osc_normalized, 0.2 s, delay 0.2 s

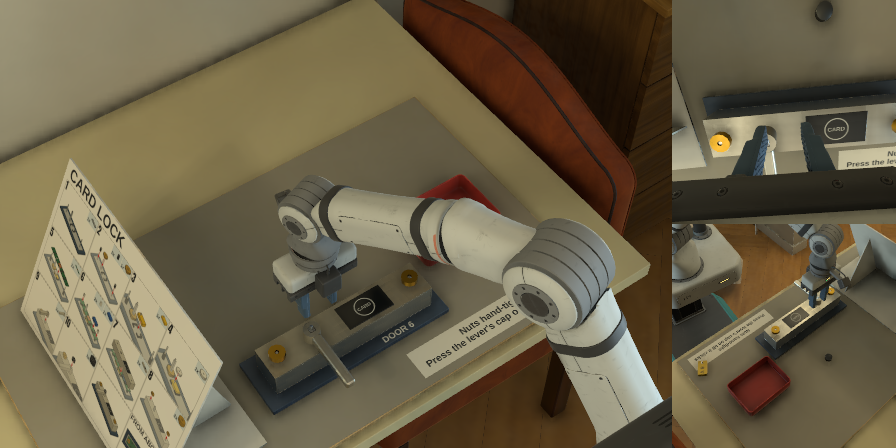R 562 245 907, 3 0 -100, 11 -99 1, 35. Camera -289 591 2261, 56 -25 -79, -45 -89 -3

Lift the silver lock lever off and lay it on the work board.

[-0.078, 0.027, -0.026, 0.000, 0.000, 0.000, 0.36]
